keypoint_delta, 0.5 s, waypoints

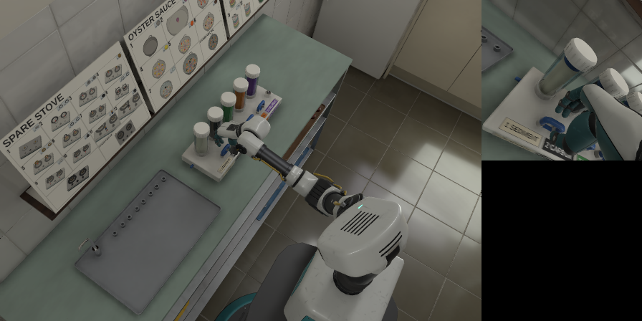R 48 1397 890, -2 100 2, -82 -3 58, 31, tips 15 22 124, 24 69 125, 7 68 125, -10 40 58, -22 40 53. Base. Camera 1485, 6 86 51, 100 -8 0

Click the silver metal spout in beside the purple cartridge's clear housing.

R502490501500501490493501498t501498500i500505500m500504500r500500506l500501506 B500500500
